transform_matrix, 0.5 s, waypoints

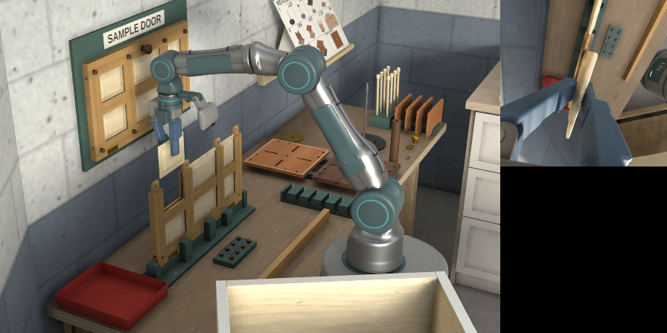R 616 72 387, -2 0 -100, -100 2 2, 13. Base. Camera -509 1792 1310, 41 -80 -43, -89 -45 0
matrix: -0.025 -1.000 -0.018 0.616 -1.000 0.025 -0.001 0.072 0.001 0.018 -1.000 0.387; gripper: 0.013
base: 0.000 0.000 0.000

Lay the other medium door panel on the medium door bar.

matrix: -0.016 -1.000 -0.016 0.624 -1.000 0.016 -0.001 0.072 0.002 0.016 -1.000 0.315; gripper: 0.000
